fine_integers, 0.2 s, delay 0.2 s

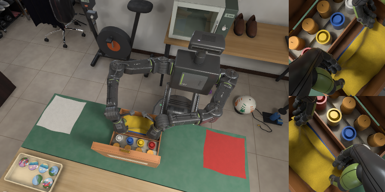R 455 -365 828, -58 -2 -81, 76 36 -55, 20, tips 15 29 124, 21 64 125, 4 65 126, -12 65 121, -28 66 109. L 443 -194 831, -58 -2 -81, -78 30 55, 20, tips 15 -30 124, 21 -64 125, 4 -64 125, -12 -65 122, -27 -66 110. Base. Camera 862 -153 1864, -53 -12 -84, -24 97 1
45534,-36471,82830,-14667,-21485,4972,2010,1507,2944,12409,2107,6430,12510,402,6479,12551,-1232,6486,12145,-2756,6649,10922,44303,-19368,83078,15338,-20802,-4671,1968,1532,-2960,12446,2103,-6428,12490,432,-6429,12504,-1236,-6461,12171,-2734,-6621,10956,0,0,0

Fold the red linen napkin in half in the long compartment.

46424,-36524,84023,-14845,-21732,4726,1998,1503,2957,12408,2109,6423,12511,377,6532,12497,-1231,6481,12110,-2735,6632,10911,45198,-19414,84297,15467,-21025,-4443,1988,1524,-2970,12447,2106,-6420,12491,452,-6422,12500,-1234,-6469,12168,-2730,-6638,10958,3,8,0
